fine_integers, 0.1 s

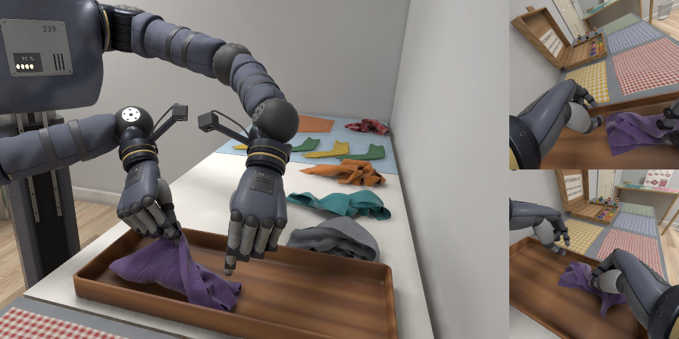R 581 53 85, 46 32 -83, 62 -79 3, 0, tips 12 44 125, 16 54 126, 6 45 63, -10 43 56, -22 42 51. L 702 67 98, -8 -24 -97, -74 67 -10, 10, tips 16 -29 124, 15 -64 125, 6 -44 74, -10 -40 66, -21 -39 60. Base. Camera 1056 -220 401, -69 64 -34, 67 74 4
58081,5321,8508,-26977,-9455,-8422,0,1237,4365,12513,1644,5405,12621,607,4519,6291,-1010,4267,5578,-2198,4170,5092,70192,6692,9773,11851,-27051,2833,984,1552,-2923,12404,1541,-6435,12519,624,-4379,7413,-972,-4016,6610,-2093,-3914,5981,0,0,0

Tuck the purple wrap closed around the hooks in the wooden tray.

58082,5329,8517,-26977,-9452,-8424,0,1674,6534,11678,1998,3355,11759,609,4509,6262,-1061,4199,5610,-2141,4130,5140,70192,6697,9776,11852,-27051,2833,994,1566,-2901,12408,1502,-6400,12546,616,-4381,7402,-979,-4031,6564,-2067,-3917,5998,0,0,-1
